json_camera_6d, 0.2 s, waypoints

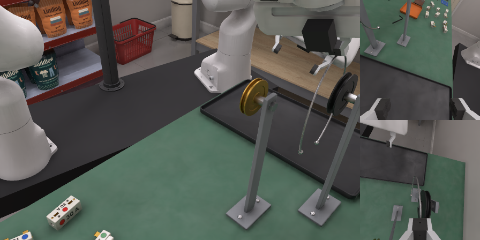R 225 -106 498, 44 55 70, 76 18 -62, 0. L 255 -136 758, -56 82 -6, -81 -54 21, 80. Camera 546, 0 -79 -61
{"right": {"position": [0.225, -0.106, 0.498], "rotation": [0.474, -0.813, 0.339, 0.760, 0.183, -0.623], "gripper": 0.000}, "left": {"position": [0.255, -0.136, 0.758], "rotation": [-0.145, -0.167, -0.975, -0.814, -0.540, 0.213], "gripper": 0.080}}

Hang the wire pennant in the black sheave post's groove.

{"right": {"position": [0.225, -0.106, 0.498], "rotation": [0.474, -0.813, 0.339, 0.760, 0.183, -0.623], "gripper": 0.000}, "left": {"position": [0.255, -0.136, 0.758], "rotation": [-0.144, -0.167, -0.975, -0.814, -0.540, 0.213], "gripper": 0.080}}
